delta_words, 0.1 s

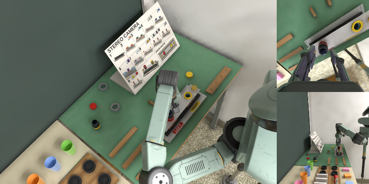R 21 1045 561, 0 100 0, 95 0 31, 47. Base. Camera 2007, -10 84 54, 99 11 0

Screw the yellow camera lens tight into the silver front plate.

R left 18 up 21 ccw 9 open 11 B500500500
